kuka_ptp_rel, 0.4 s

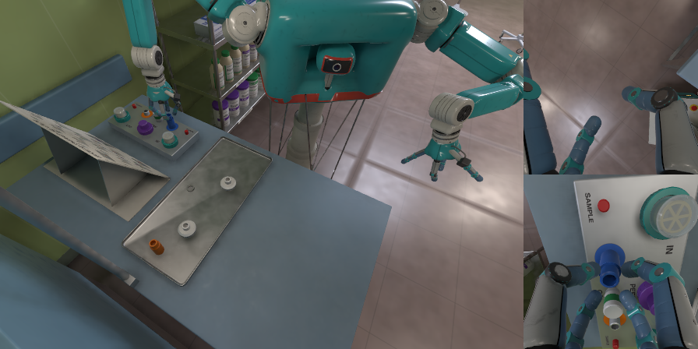R joints 33 139 -111 133 99 -17 71, 28 -565 958, 1 1 -100, 5 -100 0, 33, tips 0 -23 123, 24 0 123, 0 23 123, -23 0 123. L joints 58 56 -62 124 -124 103 25, 419 273 994, 27 28 -92, 66 -75 -4, 36, tips 0 25 124, 96 0 108, 0 -24 123, -96 0 108. Torso joints 533. Base. Camera 793 -333 1578, -58 10 -81, 13 99 3

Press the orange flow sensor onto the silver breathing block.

R: PTP_REL {A1 -0.47, A2 0.55, A3 16.85, A4 4.05, A5 -0.61, A6 -10.77, A7 4.82}
R: GRIP(35.4)
R: SET_thumb({thumb_x 0.0, thumb_y -1.2, thumb_z 0.6})
R: SET_middle({middle_x 0.0, middle_y 1.5, middle_z 0.1})
R: SET_ring({ring_x -1.6, ring_y 0.0, ring_z 0.0})
L: PTP_REL {A1 0.06, A2 -0.10, A3 -0.03, A4 -0.05, A5 0.01, A6 0.08, A7 0.04}
L: GRIP(36.2)
